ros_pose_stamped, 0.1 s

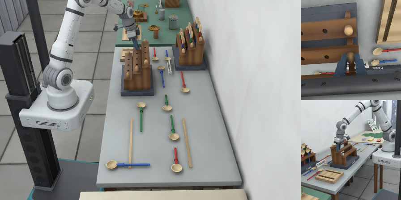R 359 477 1026, 25 5 -97, -19 98 0, 17. Base. Camera 722 -1274 1969, -12 79 -60, 99 16 0
pose: {position: {x: 0.3591, y: 0.4772, z: 1.0264}, orientation: {x: -0.097, y: 0.987, z: 0.013, w: 0.128}}
gripper: {position: 0.0174}
base: {forward: 0.0000, left: 0.0000, turn_left: 0.000}

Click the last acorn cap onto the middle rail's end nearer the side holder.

pose: {position: {x: 0.3581, y: 0.4771, z: 1.0235}, orientation: {x: -0.097, y: 0.987, z: 0.013, w: 0.129}}
gripper: {position: 0.0000}
base: {forward: 0.0002, left: 0.0000, turn_left: 0.000}
